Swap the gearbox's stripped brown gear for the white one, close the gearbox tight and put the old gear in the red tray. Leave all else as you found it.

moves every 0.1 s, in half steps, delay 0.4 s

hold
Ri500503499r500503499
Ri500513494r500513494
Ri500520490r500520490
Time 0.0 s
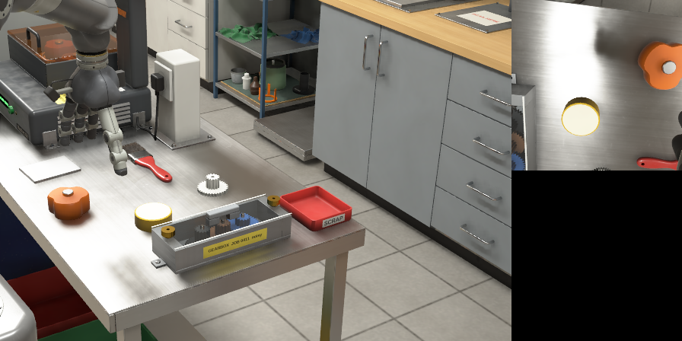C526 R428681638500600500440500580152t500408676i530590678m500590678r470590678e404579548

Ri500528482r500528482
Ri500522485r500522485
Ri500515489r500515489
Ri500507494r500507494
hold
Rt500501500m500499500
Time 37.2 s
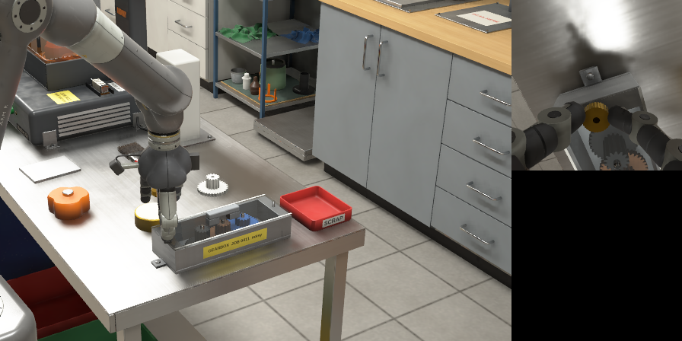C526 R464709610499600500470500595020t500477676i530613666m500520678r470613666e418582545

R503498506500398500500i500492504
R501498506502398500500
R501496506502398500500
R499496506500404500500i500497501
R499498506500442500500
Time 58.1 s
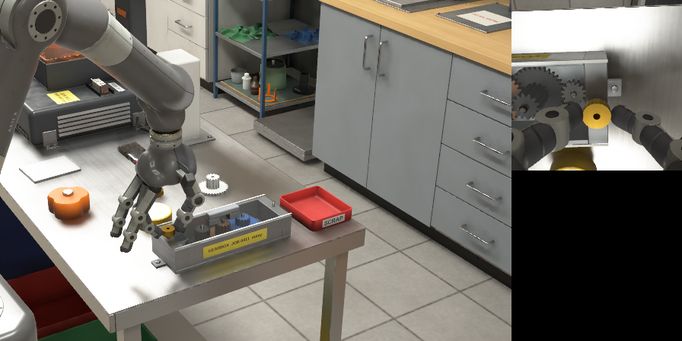C526 R465708611500600500412500452025t500475676i530597676m500523678r470595676e424583541

R500498500500598500500i500520487r500516490
R500498500500598500500i500513490r500516489
R500500500500600500500i500509493r500513490
R500500500500600500500i500505495
R500500500500598500500r500503497
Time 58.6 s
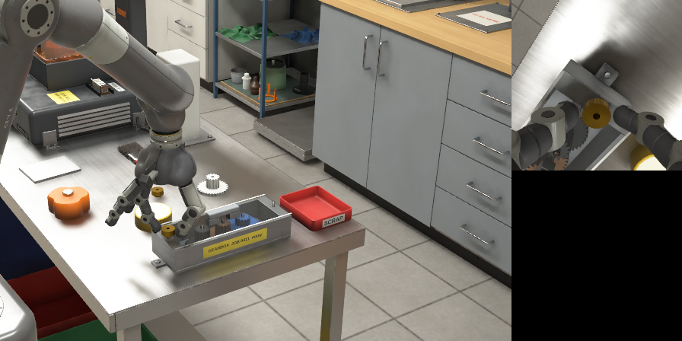C526 R465708611500600500411500546032t500471676i530612667m500526678r470609669e421582543

R500500498500598500500i500501499r500504496
R500500498500598500500i500505496
R500500500500596500500i500505496
R500500500500564500500
R500500500500524500500
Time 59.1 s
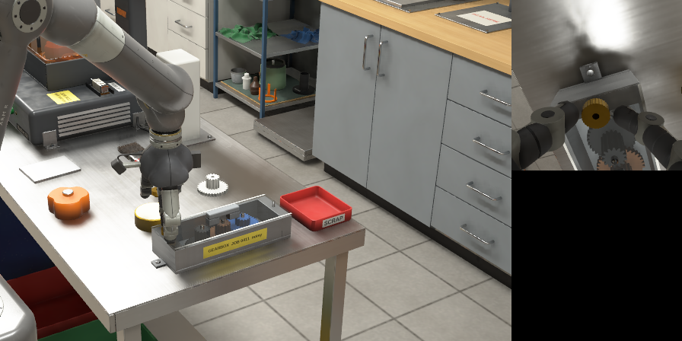C526 R465708611500600500486500599032t500471676i530620661m500526678r470621661e418582546

R500500500500504500500
hold
Rt500503500m500497500r500504497
Rt500506500m500494500
hold
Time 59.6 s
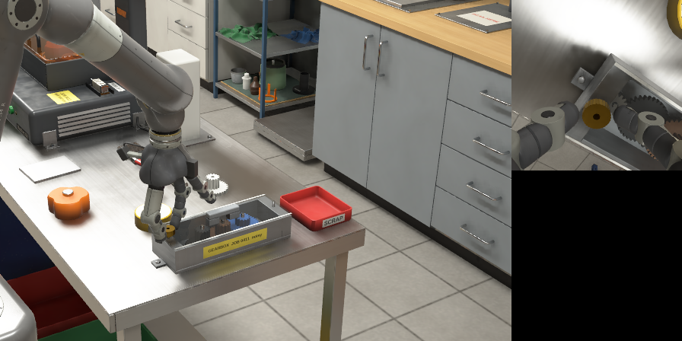C526 R465708611500600500542500591032t500471676i530624658m500526678r470621660e416582547

Rt500506500m500494500
R500500500500498500500t500502499m500497499
R500500500500494500500t500505498i500499500m500492497r500497503
R500500500500490500500t500508497i500495504m500487495r500493506
R500500500500460500500t500509497i500492507m500486495r500493506
R500500500500422500500t500510497i500493506m500485495r500492506
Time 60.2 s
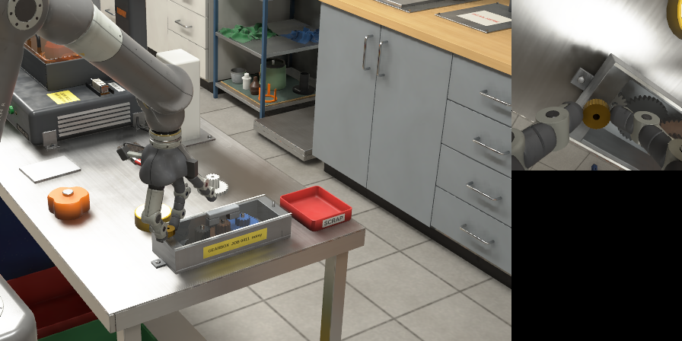C526 R465708611500600500542500591024t500475676i530623658m500522679r470624657e416582547

R500498500500404500500i500494504m500486495r500492506
R500498500500402500500i500495504r500492506
R500500500500400500500i500497502r500492505
R500500500500400500500r500492505
R500498500500400500500t500509497r500492505
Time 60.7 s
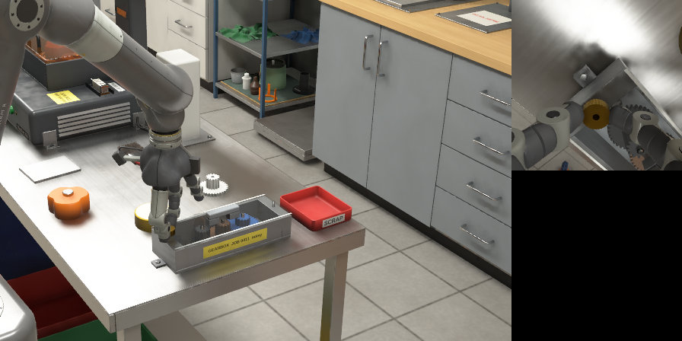C526 R465708611500600500520500598022t500476676i530615665m500521678r470619662e417582546

R500498500500400500500i500498501r500492505
R500500500500402500500
R500500500500402500500
R500498500500400500500i500497502
R500498500500400500500
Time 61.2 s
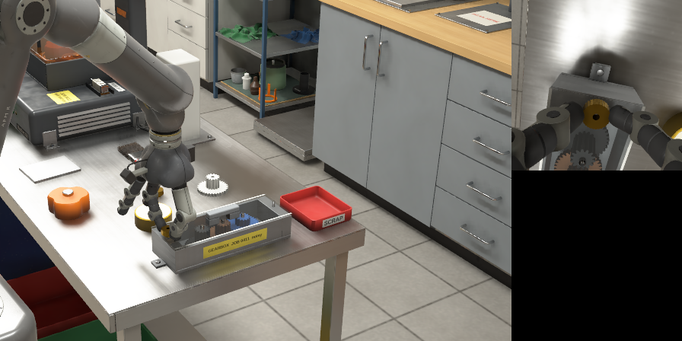C526 R465708611500600500425500566022t500476676i530608670m500521678r470606671e419582544

R500500502500402500500
R500500502500426500500
R500498500500468500500
hold
hold
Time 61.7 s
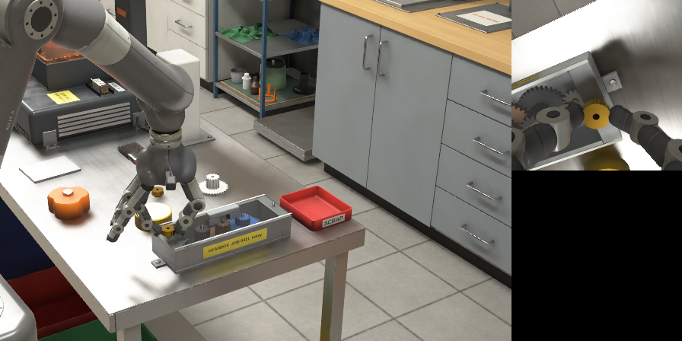C526 R465708610500600500403500477022t500476676i530605672m500521678r470600675e423583542

Rt500506498i500501500m500490497
R500500500500502500500t500502499m500497499
R500500500500506500500t500499500i500499500m500501500
R500500500500516500500t500498500i500499500m500502500
R500500500500548500500t500496500i500503498m500503500
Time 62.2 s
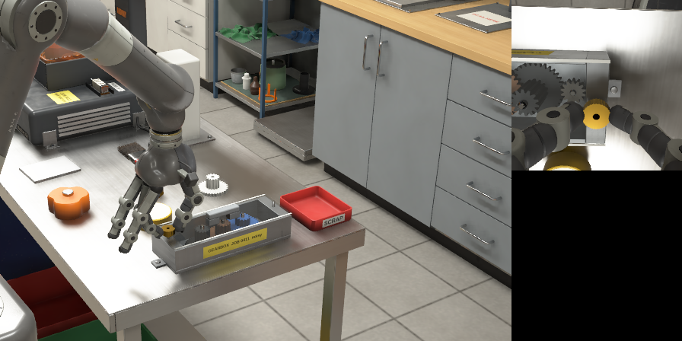C526 R465708610500600500415499447022t500476676i530604673m500521678r470600675e424583541

R500500500500582498500t500496500i500503498m500503500
R498500500500596498500t500497500i500503498m500503500r500502499
R500500500500600500500t500499500i500513491r500513492
R500500500500600500500i500522485r500518488
R500498500500600500500i500519487r500517488
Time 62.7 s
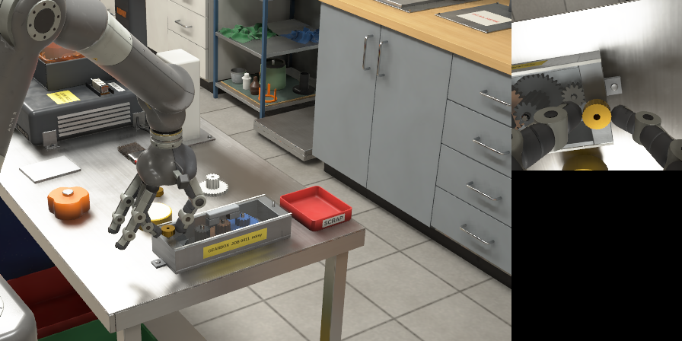C526 R465708611500600500407499463027t500474676i530599676m500523679r470600675e423583542

R500498500500600500500i500513490r500512491
R500500500500598500500i500506495r500509493
R500500500500598500500i500508493
R500500500500598500500r500503497
R500500498500598500500
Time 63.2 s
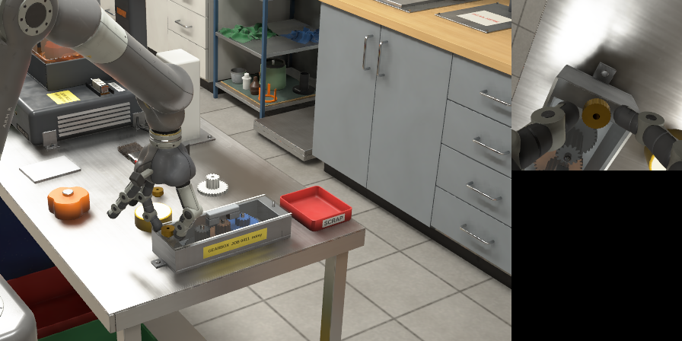C526 R465708611500600500422500562032t500471676i530615665m500526679r470617663e420582544

R500500498500600500500
R500500500500596500500i500501499r500504496
R500500500500564500500
R500500500500524500500
hold
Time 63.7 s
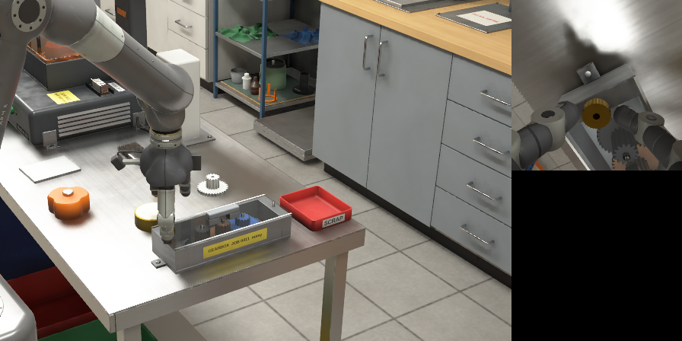C526 R465708611500600500505500600032t500471676i530624658m500526679r470622660e417582546

hold
Rt500506500m500494500r500503497
hold
Rm500494500
R500500500500498500500t500501499m500497499
R500500500500494500500t500504498i500499501m500493497r500503498
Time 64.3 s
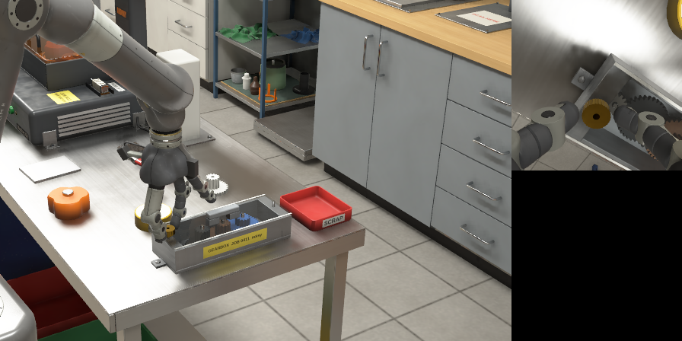C526 R465708611500600500542500591032t500471676i530624657m500526679r470622660e416582547

R500500500500484500500t500507497i500494505m500488495r500499501
R500500500500452500500t500510497i500493506m500486495r500494505
R500500500500418500500t500509497i500492506r500492506
R500498498500404500500i500492506r500491507
R500498500500402500500i500492506r500492506
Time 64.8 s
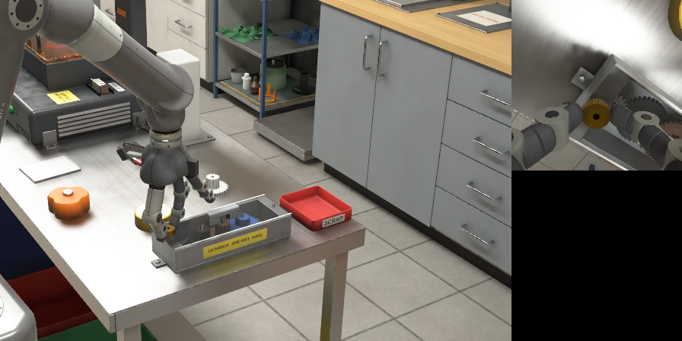C526 R465708611500600500540500591024t500475676i530624657m500522679r470621660e416582547

R500498500500400500500i500492505r500492505
R500498500500400500500i500492505
R500500500500400500500i500492505r500497502
R500500500500400500500i500492505r500494503
R500498500500400500500i500492505
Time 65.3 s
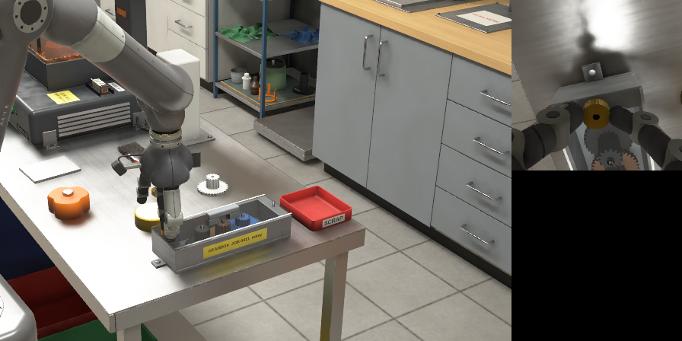C526 R465708611500600500461500592022t500476676i530612667m500521678r470612668e418582545

R500498500500402500500i500492504r500496502
R500500500500402500500r500496502
R500500500500400500500r500495502
R500498500500402500500i500497501
R500498500500434500500
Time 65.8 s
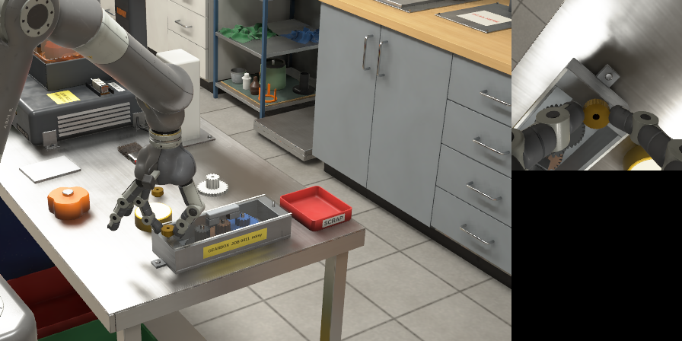C526 R465708611500600500402500521022t500476676i530600674m500521678r470602673e421582543

R500500500500476500500r500497501
hold
hold
Rt500505498m500492497
R500498500500504500500t500501500m500499500r500501500
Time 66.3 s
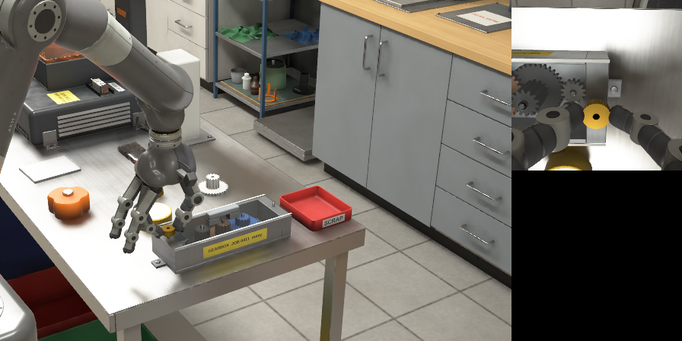C526 R465708611500600500415500447022t500476676i530595676m500521678r470596675e423583541

R500498500500506500500t500499500m500501500
R500500500500514500500t500497500m500502500
R500500500500548500500t500496500m500503500
R500500500500584500500
R500500500500598500500t500499500i500504498m500503500r500504498
R500500500500598500500i500515492r500516491
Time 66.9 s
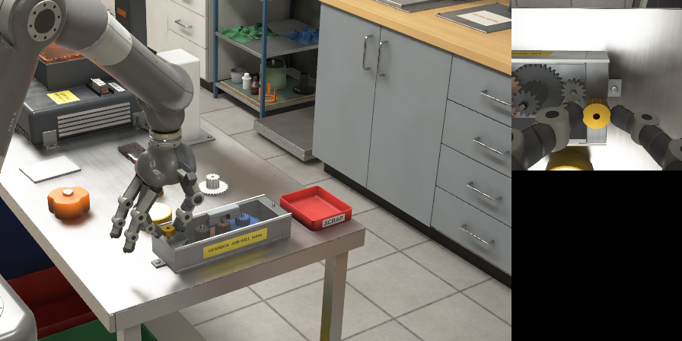C526 R465708611500600500414500449024t500475676i530594676m500522678r470596676e423583541

R500500500500598500500t500499500i500517491r500519489
R500500500500600500500i500516490r500518488
R500498500500600500500i500515490r500515489
R500498500500598500500i500512491
R500500500500598500500i500510493r500507494
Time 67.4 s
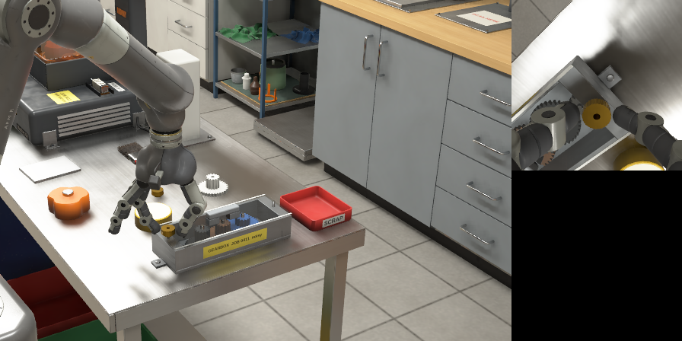C526 R465708611500600500404500528031t500472676i530602672m500526678r470604672e421582543

R498500500500600500500
R498500500500600500500i500503497
R500500498500598500500
R500500498500596500500i500501499
R500500500500564500500
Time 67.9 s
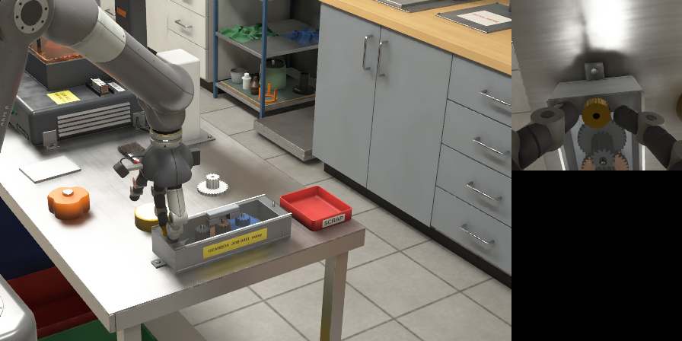C526 R465708611500600500468500595032t500471676i530622659m500526678r470623658e418582545

R500500500500524500500
hold
hold
Rt500503500m500497500
Rt500510500m500494500
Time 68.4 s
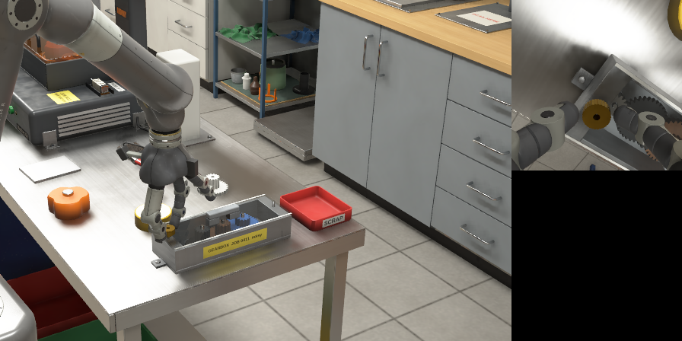C526 R465708611500600500541500591032t500471676i530625657m500526678r470624657e416582547

Rt500507500
R500500500500498500500t500505500m500494500
R500500500500494500500t500501499m500496498
R500500500500484500500t500505498i500496504m500491497r500497503
R500500500500452500500t500508497i500493506m500487495r500493506
R500500500500418500500t500509497i500493506m500486495r500493506
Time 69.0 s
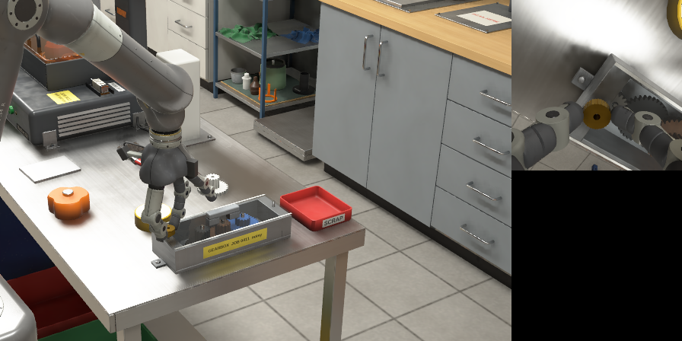C526 R465708611500600500542500591023t500476676i530625657m500523679r470624657e416582547

R500500500500402500500t500509497i500492506m500486495r500492506
R500500500500400500500t500509497i500492506r500492506
R500498500500402500500i500492506r500492506
R500498500500402500500i500492505r500492505
R500500500500400500500i500492505r500492505
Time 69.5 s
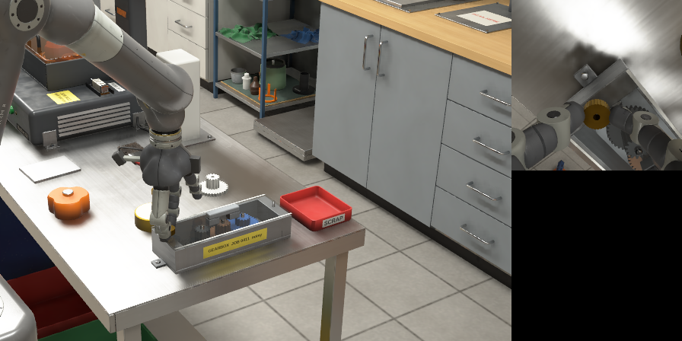C526 R465708611500600500507500600021t500476676i530619662m500521678r470619662e417582546

R500500500500400500500i500492505r500492505
R500500500500400500500i500492505r500492505
R500498500500400500500i500493504r500492504
R500498500500402500500
R500500500500402500500
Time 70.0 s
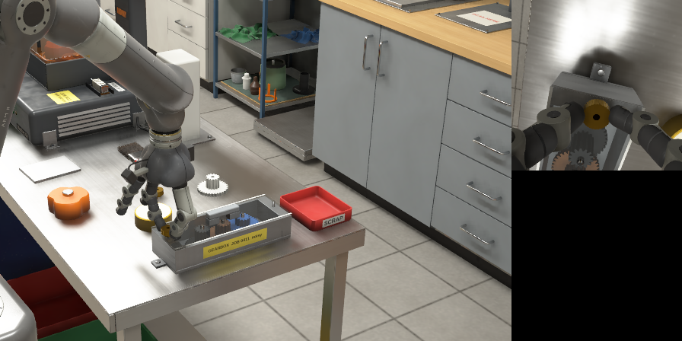C526 R465708611500600500429500571021t500476676i530609669m500521678r470609669e420582544

R500500500500404500500r500496501
R500500500500434500500
hold
R500500500500496500500
hold
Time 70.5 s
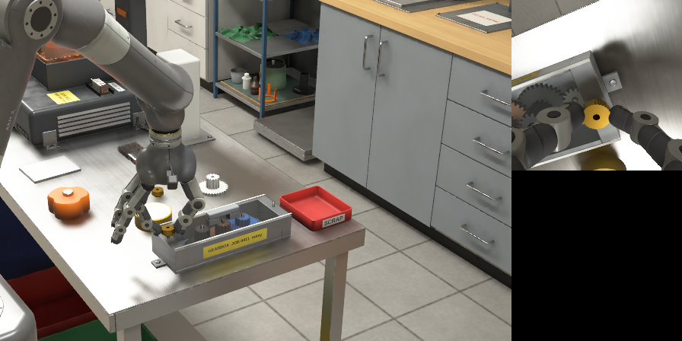C526 R465708611500600500404500474021t500477676i530599675m500521678r470597675e422583542

hold
R500500500500502500500t500508497i500499500m500489496
R500500500500504500500t500503499m500495499
R500500500500506500500t500499500i500501500m500501500
R500498500500516500500t500498500i500501500m500502500
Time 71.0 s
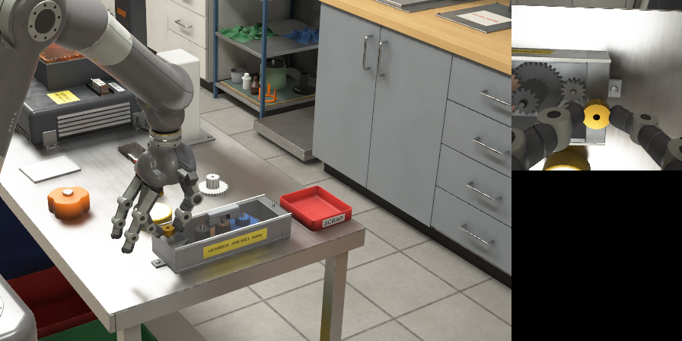C526 R465708611500600500416500446021t500477676i530599675m500521678r470594676e424583541

R500500500500548500500t500497500m500503500
R500500500500582500500t500496500m500503500
R500500500500598500500i500503498m500503500r500504498
R500500500500600500500i500513492r500516492
R500500500500598500500i500515491r500520489
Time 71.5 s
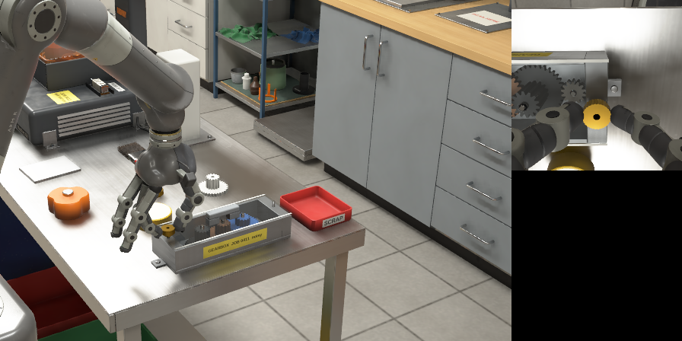C526 R465708611500600500412500452024t500475676i530599675m500523678r470594676e423583541

R500500500500598500500i500516490r500517490
R500498500500600500500i500512491r500516489
R500498500500600500500
R500500500500598500500i500508493r500508494
R498500500500598500500i500505496r500503497
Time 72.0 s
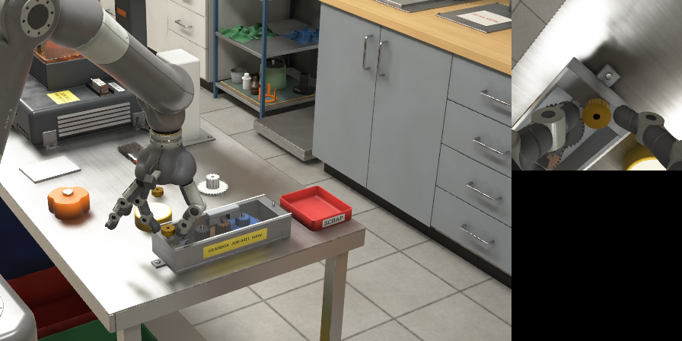C526 R465708611500600500407500537031t500472676i530609669m500526678r470607670e421582543

R500500498500598500500i500505496
R500500498500598500500i500504496r500501499
R500500500500596500500
R500500500500564500500r500503497
R500500500500526500500i500504496r500504496
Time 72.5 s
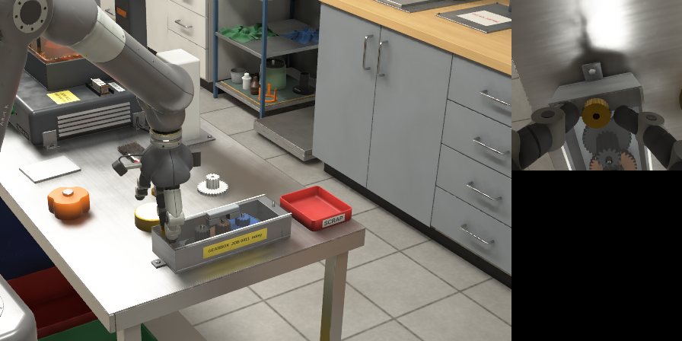C526 R465708611500600500477500597032t500471676i530621660m500526678r470624658e418582546

Ri500503497
hold
Rt500503500m500497500r500503497
Rt500505500i500504496m500494500
Rt500505500
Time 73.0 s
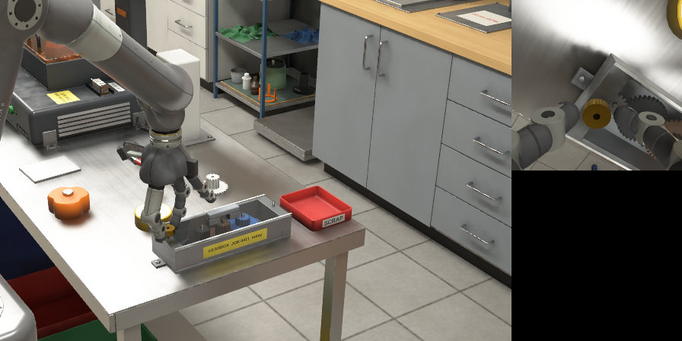C526 R465708611500600500543500590032t500471676i530621660m500526678r470621660e416582547

R500500500500498500500t500505500m500494500
Rt500501500m500497499
R500500500500496500500t500504498i500503497m500492497r500503498
R500500500500490500500t500507497i500499501m500487495r500499501
R500500500500458500500t500509497i500495504m500486495r500494505
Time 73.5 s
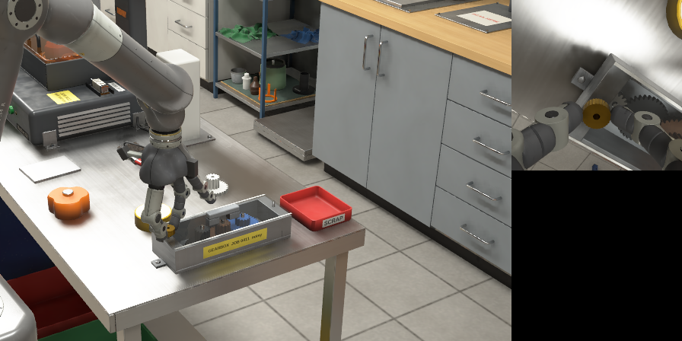C526 R465708611500600500543500590025t500475676i530620661m500523679r470620661e416582547

R500500500500422500500t500509497i500493505r500492506
R500500500500406500500i500492506r500491507
R500500500500402500500i500492505r500493505
R500498500500400500500i500492505r500493505
R500498500500400500500i500495503r500496503
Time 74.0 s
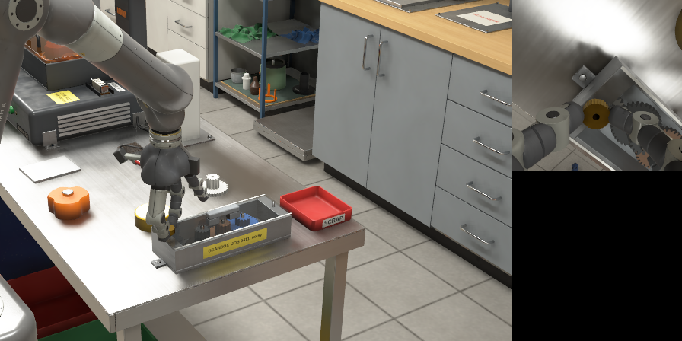C526 R465708611500600500520500598022t500476676i530617664m500521678r470618663e416582547

R500500500500400500500i500494503r500497502
R500500500500402500500
R500500498500402500500i500495503
R500498498500402500500i500495503
R500498500500400500500
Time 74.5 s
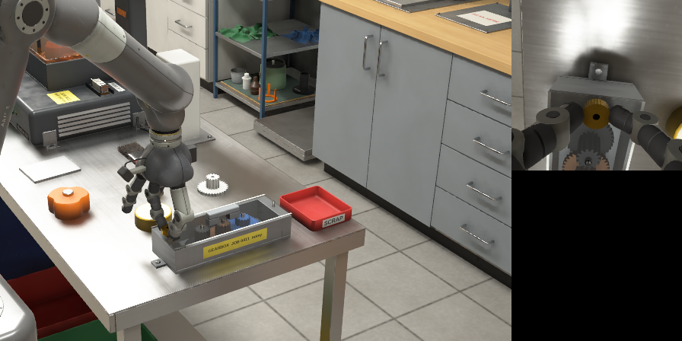C526 R465708611500600500432500573021t500476675i530606671m500521678r470608670e419582545

R502500500500400500500
R500500500500402500500
R500498500500428500500
R500496500500468500500
R500494500
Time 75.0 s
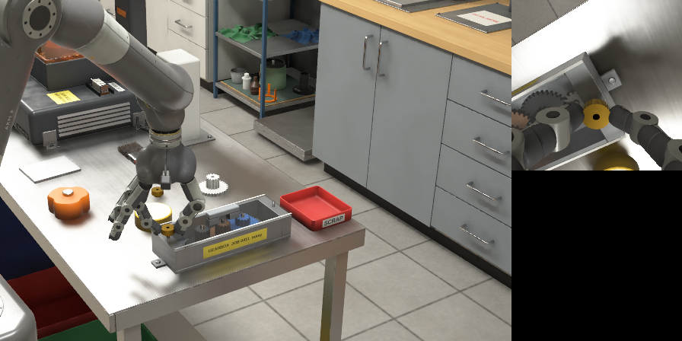C526 R465708611500600500401500486021t500476675i530599675m500521678r470607671e422582542

hold
hold
hold
R498490502
R495480507500506500500
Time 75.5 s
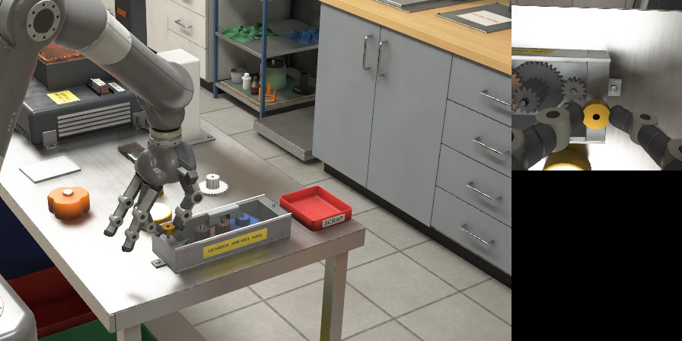C526 R465707611500600500416500446021t500476675i530598676m500521678r470607671e423583541

R485482522500526500500
R473490542500548500500
R465498553500566500500
R461504556500576500500
R463506555500580500500
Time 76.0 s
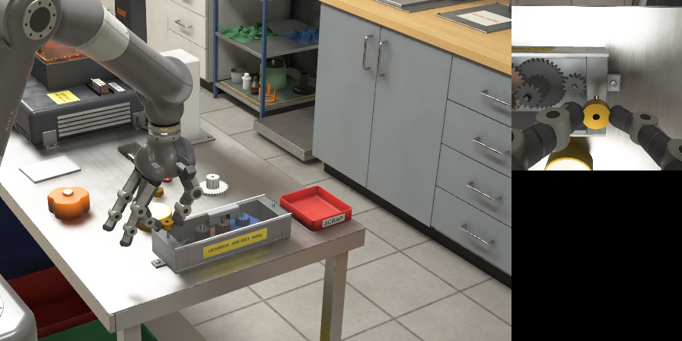C526 R464705612500600500413500451021t500476675i530598676m500521678r470607671e422582541

R463506557500582500500
R463508555500582500500
R461508556500582500500
R461508558502584500500
R461510558502586500500
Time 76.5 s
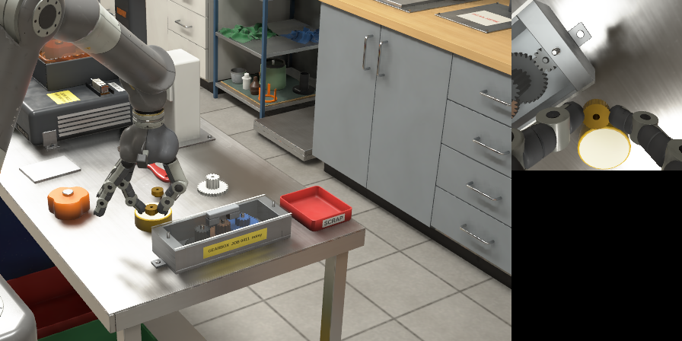C526 R456705625500600500400500508021t500476675i530598676m500521678r470607671e421584548

R461510556500584500500
R461512558500582500500
R460524560502570500500
R458536562502550500500
R468546549500528500500
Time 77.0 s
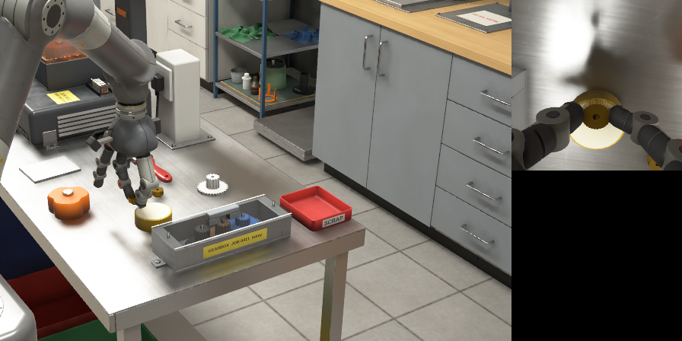C526 R444708642500600500443500582021t500476675i530598676m500521678r470607671e420588560

R482550529
R491540511
R498526502
R500518498502500500500
R502514498
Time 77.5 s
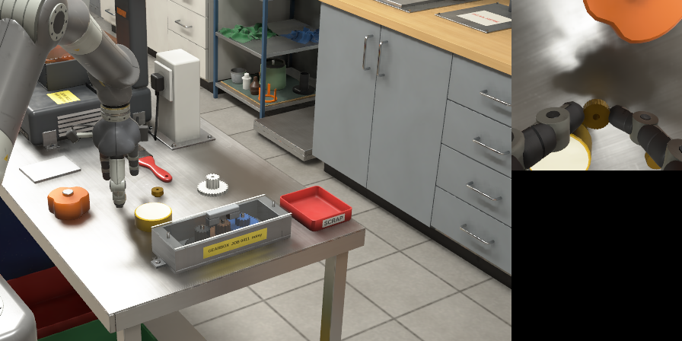C526 R434717657500600499489501599021t500476675i530598676m500521678r470607671e417595575

hold
hold
R500500500
R500500500
Rt500507498m500489496r500499500
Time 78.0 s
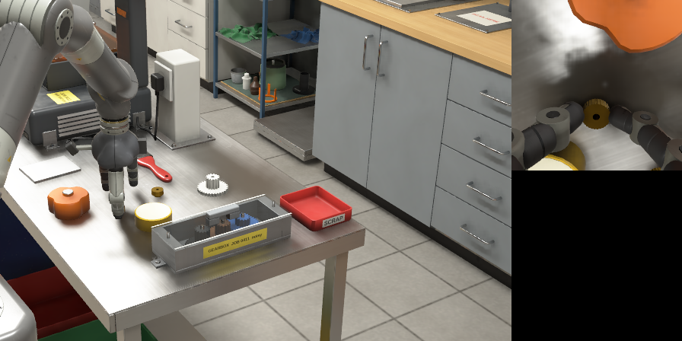C526 R434723658500600500488500599021t500476675i530598676m500521678r470607671e418598578

Rt500503499m500495498
Rt500499500m500501500r500501500
Rt500498500m500502500
R500498500t500497500m500503500
R500486500t500496500m500503500
R500472500
